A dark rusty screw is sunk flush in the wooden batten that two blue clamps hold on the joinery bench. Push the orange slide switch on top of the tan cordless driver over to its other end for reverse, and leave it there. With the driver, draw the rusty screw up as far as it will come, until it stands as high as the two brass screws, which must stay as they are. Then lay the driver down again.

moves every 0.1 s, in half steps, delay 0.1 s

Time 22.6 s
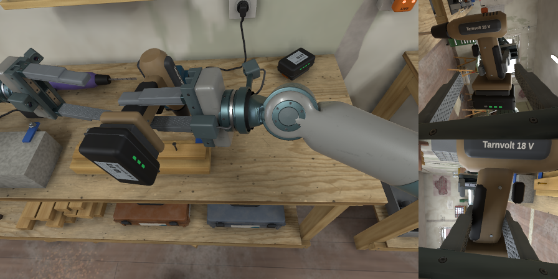C556 R457582322405522522520597488046e590582258 L438583331597500474500400500090e305588299

R552528538498494455500
R554532537496494455500 L497498497
R557536536496494454500
R559538534496494454500e482472540
R563542533498494453500e477472544
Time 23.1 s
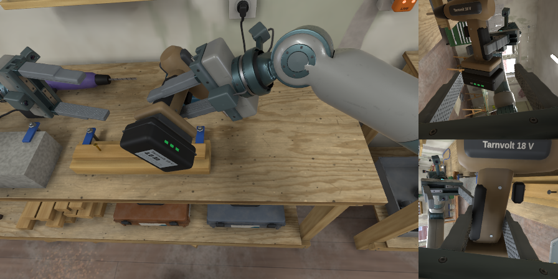C556 R468590331416552516551585487046e587575264 L437583331597500474500400500090e303587298

R567546532498492453500e477474544
R570550531498492453500e478478541
R575552532498492453500e476480540
R579554531496494454500e477482537
R584556527496494454500e478488535
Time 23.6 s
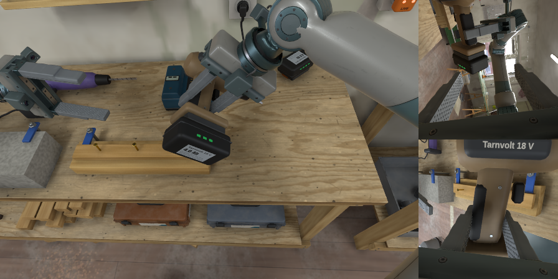C556 R482602338437577510576564488046e584570272 L437583331597500474500400500090e303587298

R588558526496494454500e476488535
R592560527498492453500e478490533
R594566524498492453500e479494530
R593576523497492451500e479500530
R585592516496494454500e478512533
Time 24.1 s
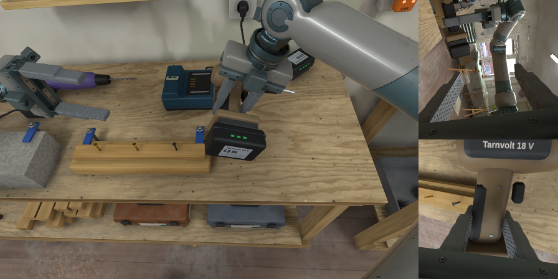C556 R500617344465593505593536491046e580568277 L437583331597500474500400500090e303587298

R573604511496494455500e476516533
R557610505497494459500e474526534 L497498497
R544608501497494466500e475530532
R529598498499494473500e478532527
R522588496499496480500e480528524
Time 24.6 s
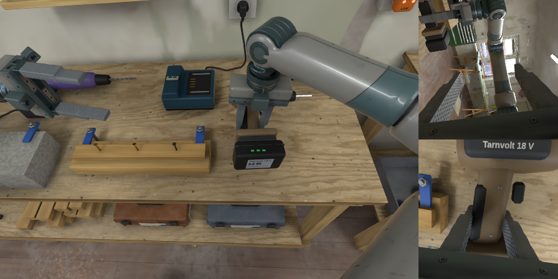C556 R514640347492600501599508494046e576572282 L437583332597500474500400500090e303587298

R514570496500498485500e482528519
R507554494e487524514
R501534496e487516514
R499520496e492512508
R499506496e490504511
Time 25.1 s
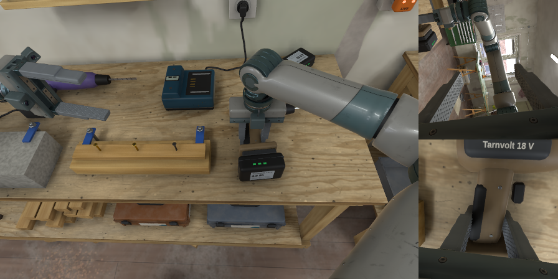C556 R516655347499600500600501495046e574578284 L437583332597500474500400500090e303587298

hold
hold
hold
hold
R498498499500500500540
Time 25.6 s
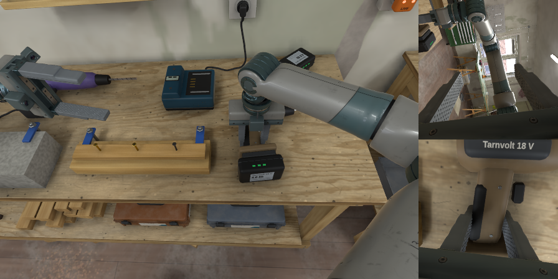C556 R516657347500600500600500495046e574579285 L437583332597500474500400500090e303587298

R498498499500500500540
R499504496499500498527
hold
hold
hold
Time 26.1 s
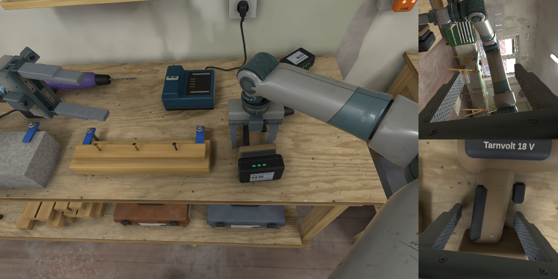C556 R516657347500600500600500495090e574579285 L437583331597500474500400500090e304587298

R499490496
R499478496
R499456498
R499430498
R499404498
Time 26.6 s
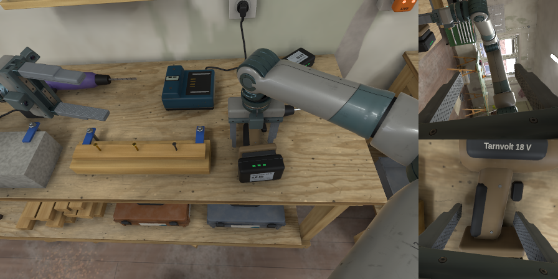C556 R516653347500600500600500495090e574578285 L437583331597500474500400500090e304587298

R499386498
R499384496e497448505 Le502502501
R499390496
R499408496
R499432498
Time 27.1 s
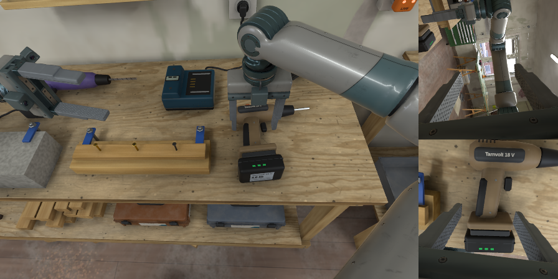C556 R516632347500600500600500495090e574569285 L437583331597500474500400500090e304587298

R499456498
R499476498
hold
hold
hold
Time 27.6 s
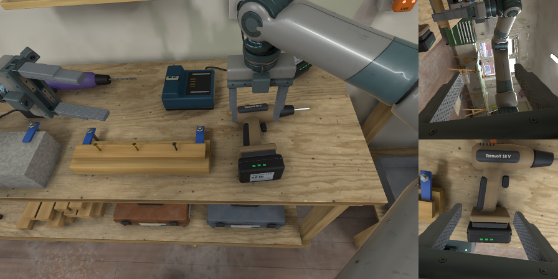C556 R516624347500600500600500495090e574565285 L437583331597500474500400500090e304587298

hold
hold
R500500500
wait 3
R499498498
hold
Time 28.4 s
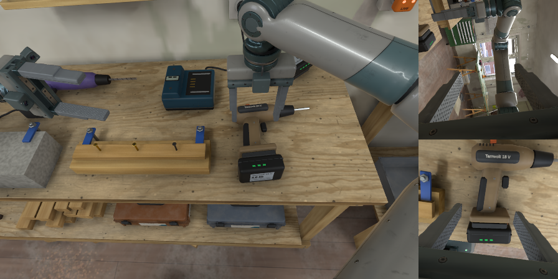C556 R516625347500600500600500495090e574565285 L437583331597500474500400500090e304587298

hold
hold
hold
hold
hold
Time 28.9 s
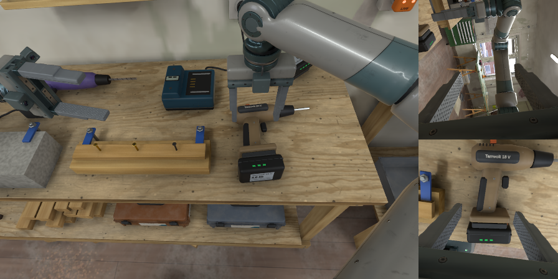C556 R516625347500600500600500495090e574565285 L437583331597500474500400500090e304587298

done
